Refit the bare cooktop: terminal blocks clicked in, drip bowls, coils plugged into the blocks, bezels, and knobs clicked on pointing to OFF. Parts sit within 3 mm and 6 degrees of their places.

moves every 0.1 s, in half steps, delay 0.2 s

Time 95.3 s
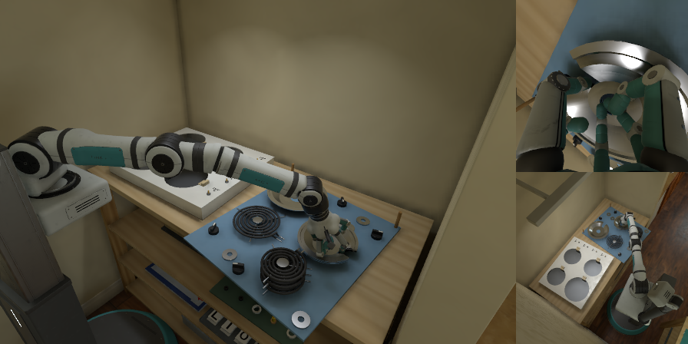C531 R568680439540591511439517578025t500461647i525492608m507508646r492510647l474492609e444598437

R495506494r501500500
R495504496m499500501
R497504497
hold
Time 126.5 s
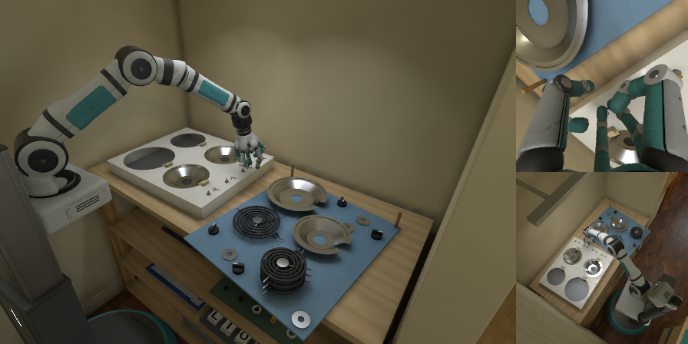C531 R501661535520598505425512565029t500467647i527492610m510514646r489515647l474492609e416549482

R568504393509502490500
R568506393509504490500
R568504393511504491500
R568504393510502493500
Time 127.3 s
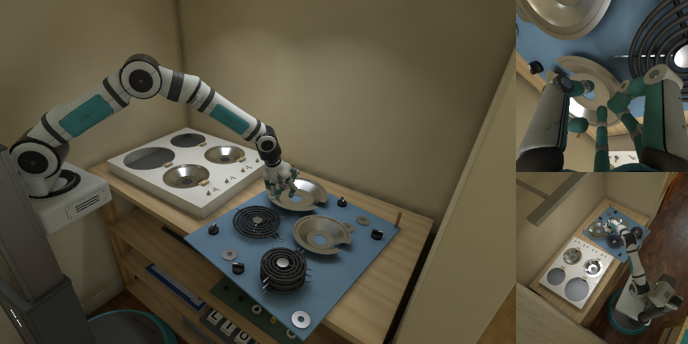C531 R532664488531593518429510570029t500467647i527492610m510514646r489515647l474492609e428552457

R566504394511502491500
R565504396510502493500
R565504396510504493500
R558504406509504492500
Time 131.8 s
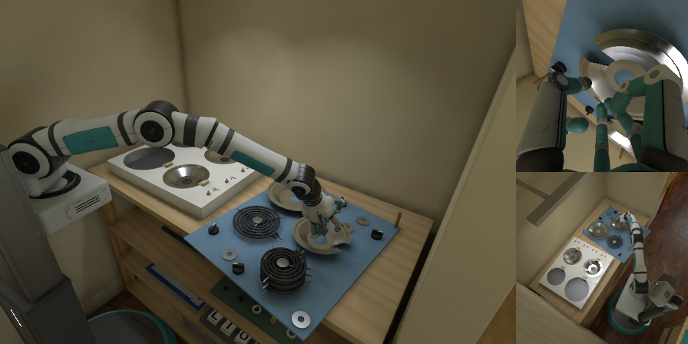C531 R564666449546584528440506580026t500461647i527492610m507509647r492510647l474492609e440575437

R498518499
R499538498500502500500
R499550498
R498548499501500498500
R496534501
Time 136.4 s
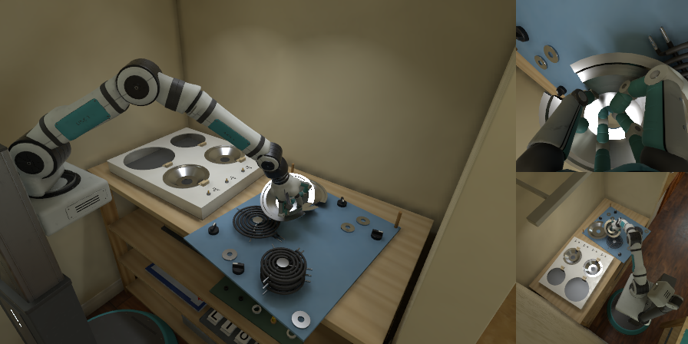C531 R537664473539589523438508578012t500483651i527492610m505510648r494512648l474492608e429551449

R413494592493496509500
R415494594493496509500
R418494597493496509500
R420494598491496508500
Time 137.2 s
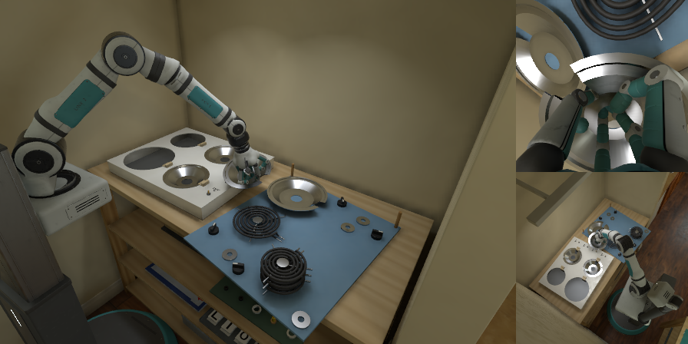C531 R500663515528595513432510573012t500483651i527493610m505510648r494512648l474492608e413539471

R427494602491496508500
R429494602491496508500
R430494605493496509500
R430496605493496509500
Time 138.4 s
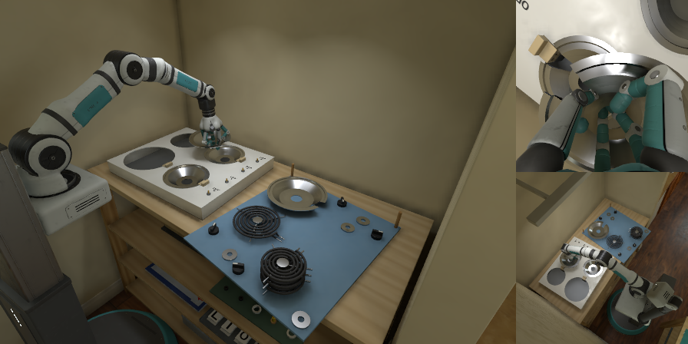C531 R454661585512599495425512566012t500483651i527493610m505510648r493512648l474492608e397559508

R472494546499498504500
R482496526
R493498509
hold
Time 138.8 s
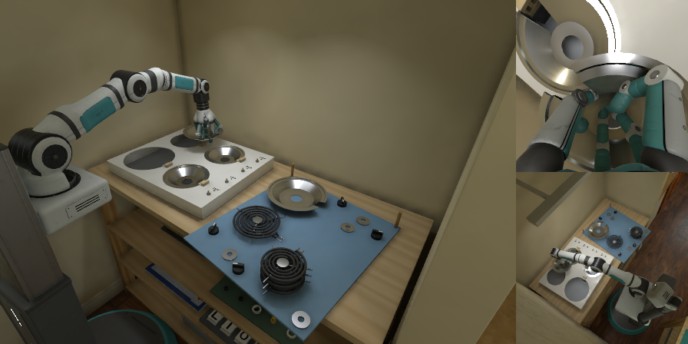C531 R444661601509599491424513563012t500483651i527493610m505510648r493512648l474492608e394576517

hold
R501496498500500500500
hold
hold
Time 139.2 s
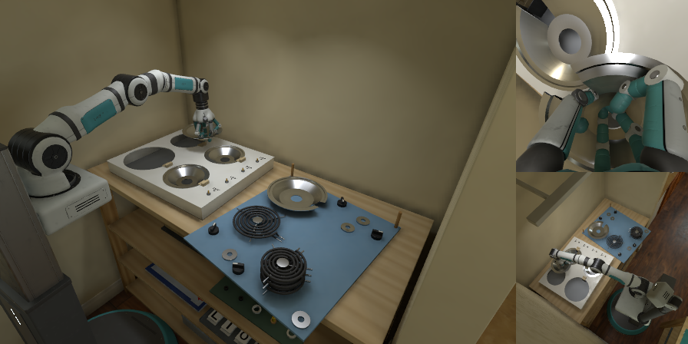C531 R443661603509599492423512563012t500483651i527493610m505510648r493512648l474492608e394578518

hold
hold
R502496494
R504498493
hold
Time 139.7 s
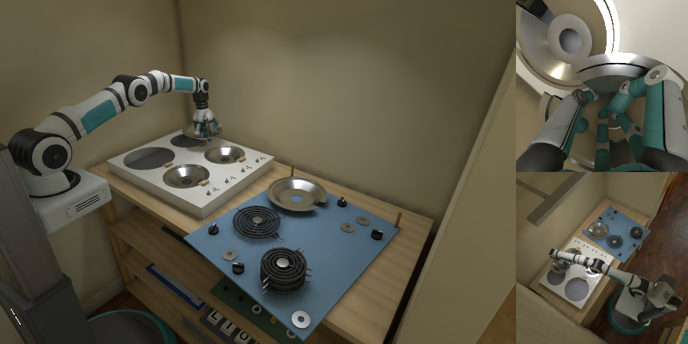C531 R443661603509599491423512563012t500483651i527493610m505510648r493512648l474492608e393579518

hold
R499496496
hold
B500503500
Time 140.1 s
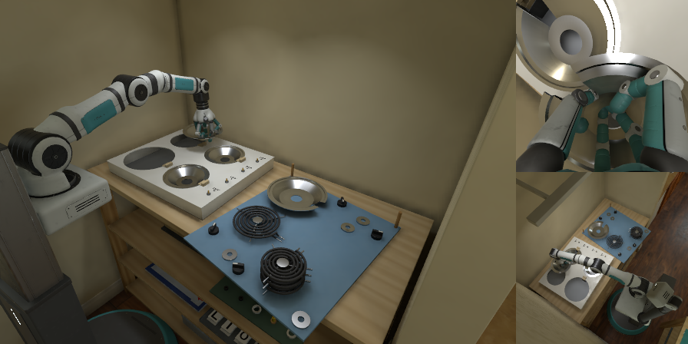C531 R444661602509599491423512563012t500483651i527493610m505510648r493512648l474492608e394578518

B501513500
B503529500
B504542500
B505549500
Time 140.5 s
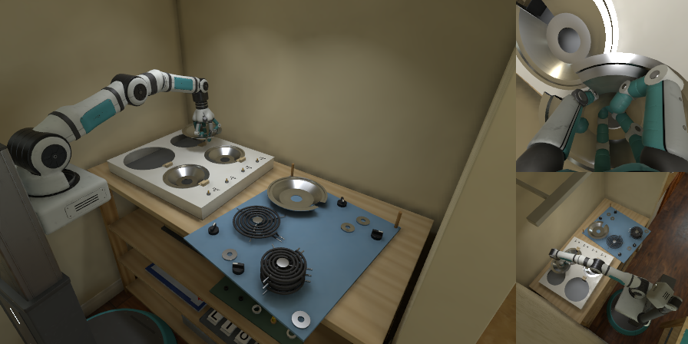C531 R442661604508599492423512563012t500483651i527493610m505510648r493512648l474492608e392578519

B505548500
B504539500
B502523500
hold
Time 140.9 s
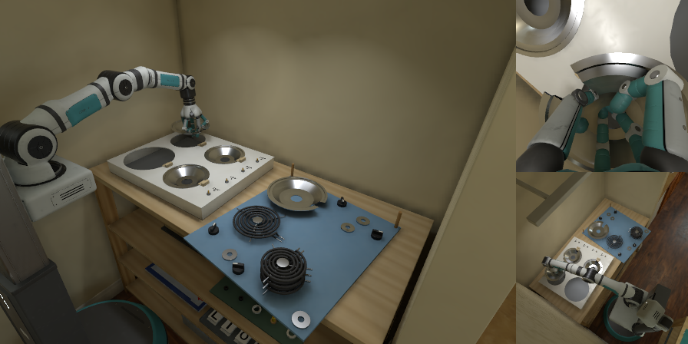C531 R424661617509599491423513563012t500483651i527493610m505510648r493512648l474492608e376578531

hold
hold
hold
hold
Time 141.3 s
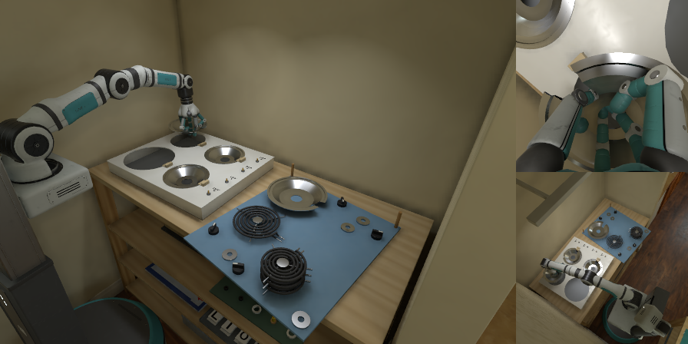C531 R423661618509599492424512563012t500483651i527493610m505510648r493512648l474492608e372578534

hold
hold
hold
hold
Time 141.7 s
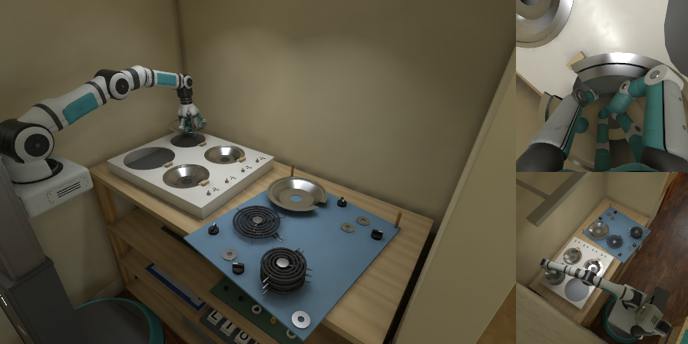C531 R422661619509599491423512563012t500483651i527493610m505510648r493512648l474492608e372578534

hold
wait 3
R497514495r499498499
R495532494499500498500t500514494i501499501m500490496r500499499
R495544494499502498500
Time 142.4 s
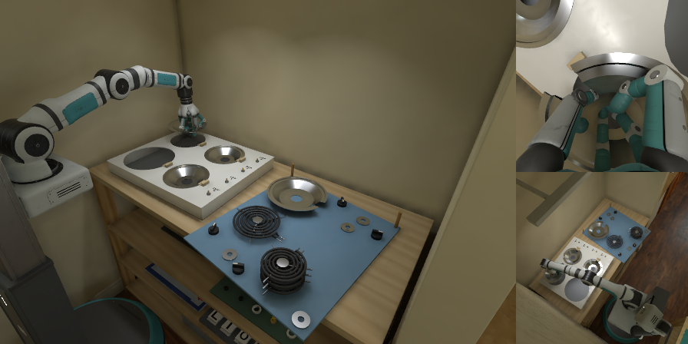C531 R422661619509599491424512563012t500483651i527493610m505510648r493512648l474492608e372578535

R495544496499502498500r499498500
R497544495
R497540495m499489495
R499534496500500500500
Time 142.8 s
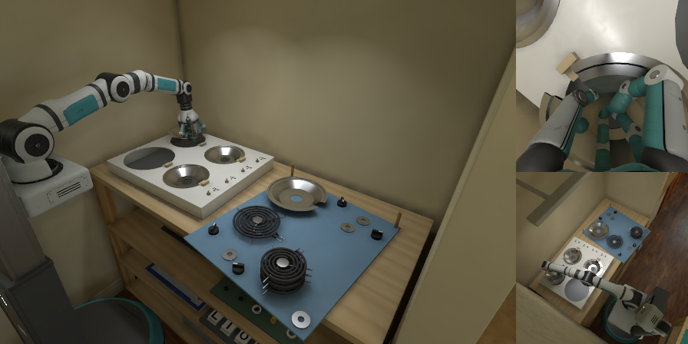C531 R421670619510599490424514564013t500483651i527492610m506511649r494513648l474492608e371582536

R499526496
R499522496
R499516496
R501510498
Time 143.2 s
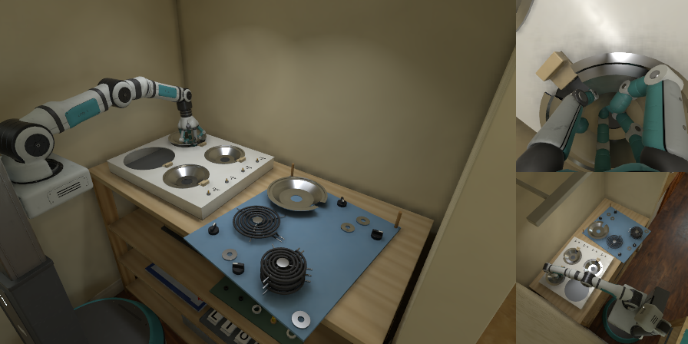C531 R420678618511599489424515564013t500483652i527492610m506511649r494513648l474492608e371587537

R501506498
R499504496
hold
hold
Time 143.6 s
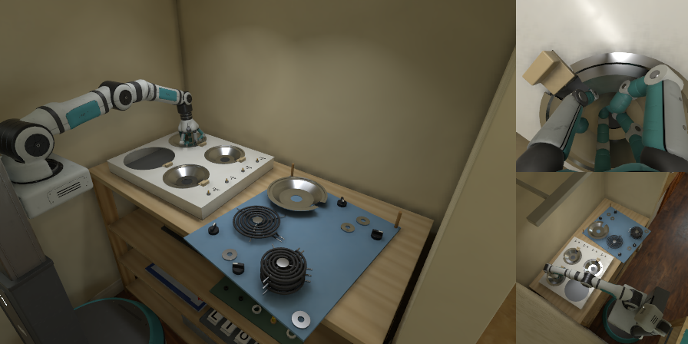C531 R420681619511599489424515564013t500483652i527492610m506511649r494513648l474492608e371589537

Rt500498500m503500500r499501500
hold
Rt500498500m503500500
Rt500498500m502500500r499501500
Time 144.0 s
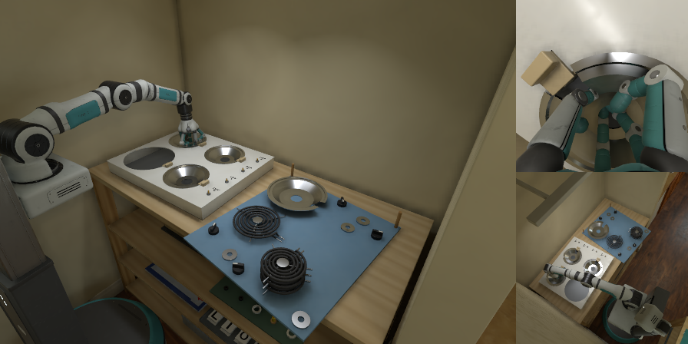C531 R420681619511599489424515564015t500481652i527492610m506511649r494513648l474492608e371589537

Rt500498500
Rt500498500r499501500
Rt500498500r498502500
hold
hold
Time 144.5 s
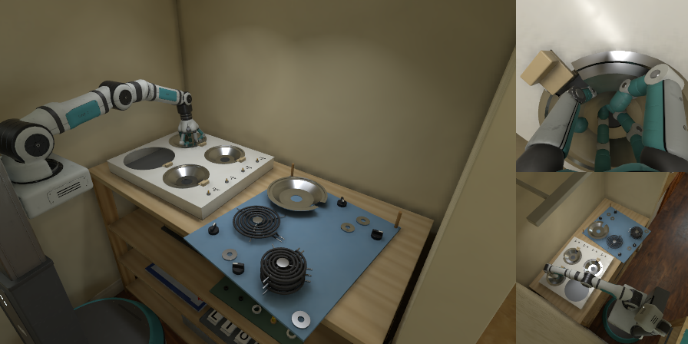C531 R420681619510599490424515564019t500477652i528492611m507512648r493514648l473492609e371589537

R501498498t500495499r500500501
Rr501498500
R498496499r501497500
R498494499t500495499r500498500
R498492499r499499501
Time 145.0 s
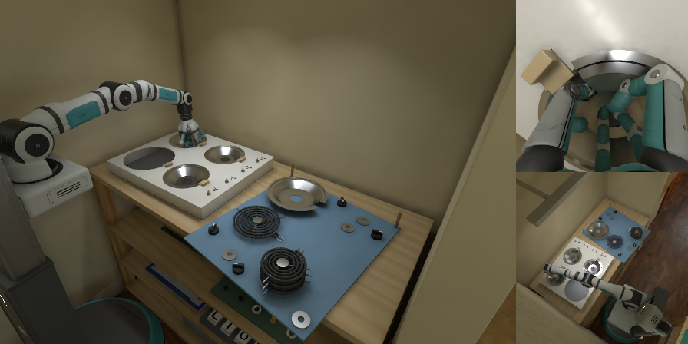C531 R420681619510599489424515564022t500472651i528492611m507512649r494514648l473492609e371589537

R498492499t500495499r499501500
R498490499t500495499
R498492499t500495499r499502500
R499494498t500495499r498502500
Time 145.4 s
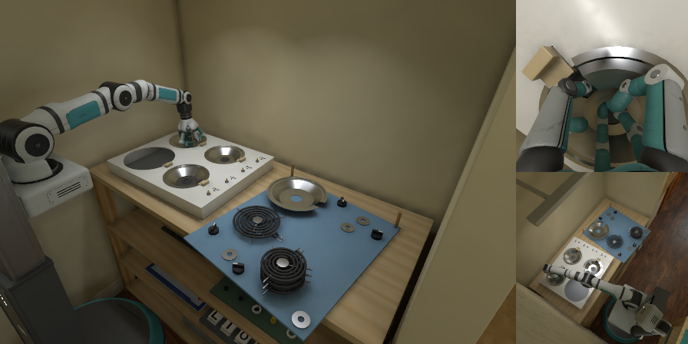C531 R420680620510599489424515564025t500467650i528492611m508512649r493513648l473492609e371590537

Rt500498498r497502500
Rt500501498r497502500
Rr498501500
R499496496t500502499r499500499
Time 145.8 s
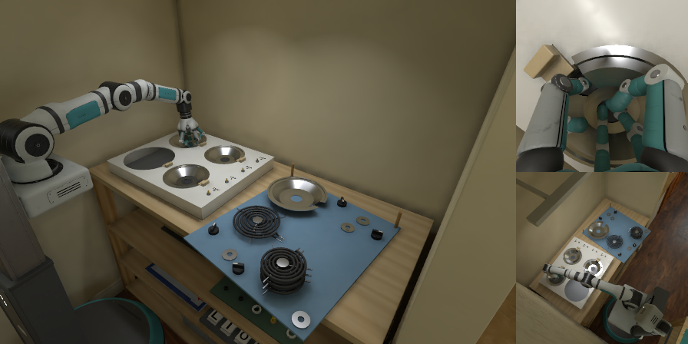C531 R419680620510599489424515564030t500462648i528492611m508512649r490515648l473492609e371590537

R499492498
R501486498
R501480496
R501472496t500501500
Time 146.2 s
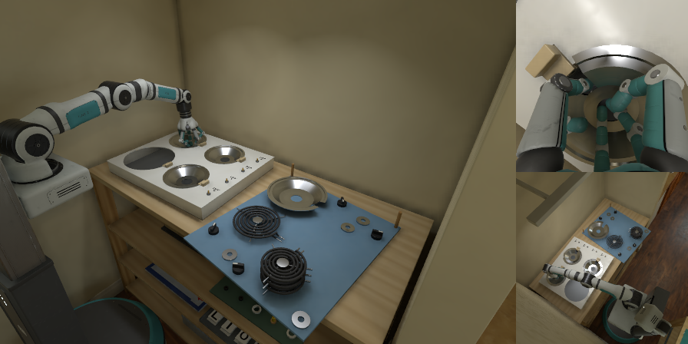C531 R419679620511599489424515564029t500464647i528492611m508512649r489515647l473492609e371589537

R499474496
R499484496
hold
hold
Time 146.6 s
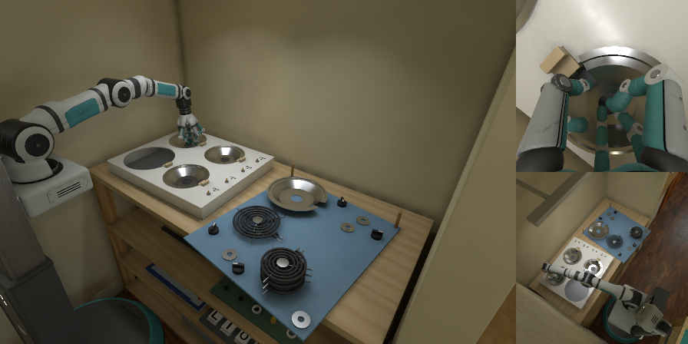C531 R419674620511599490424515564029t500465647i528492611m508512649r489515647l473492609e371586537

R504484493
R510468486
R532458468502502501500
R557460446
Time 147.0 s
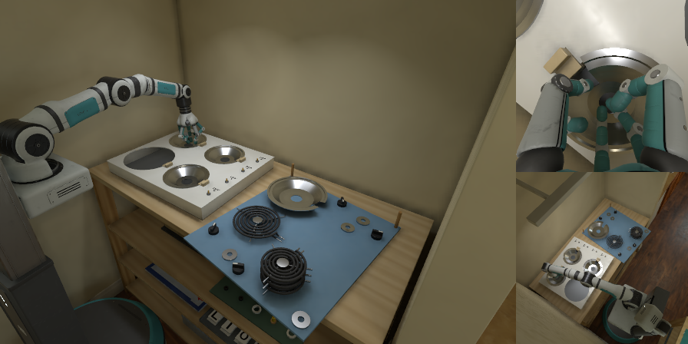C531 R420672619511599489424515564029t500465647i528492611m508512649r489515647l473492609e371585537

R579466427504500501500
R590478418506500500500
R593484415
R593488415504500501500
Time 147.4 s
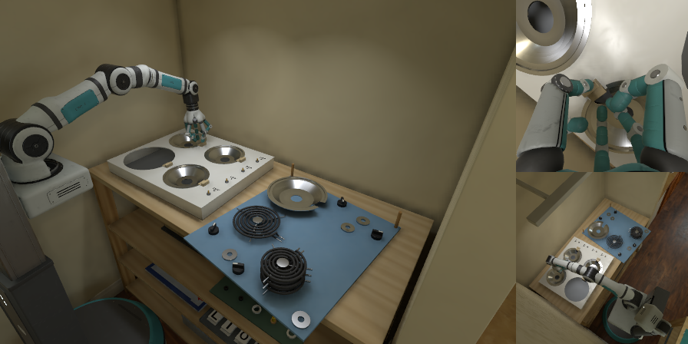C531 R433665607510599492425513564029t500465647i528492611m508512649r489515647l473492609e376572531

R593490415506500502500
R593490415
R593488415504502499500
R593488416504502499500
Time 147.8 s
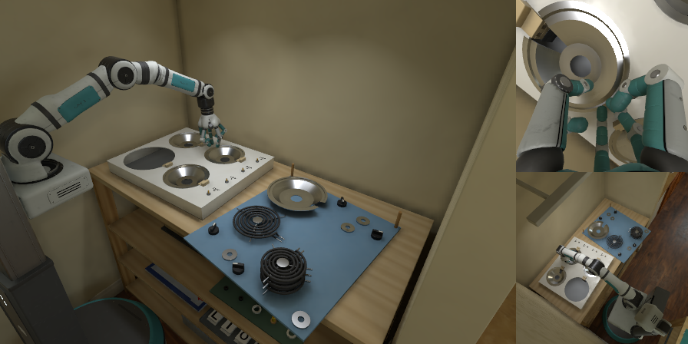C531 R454663589509599496425510565029t500465647i528492611m508512649r489515647l473492609e385564520

R593488416504500501500
R593490416506500502500
R593494416
R587496421504500499500
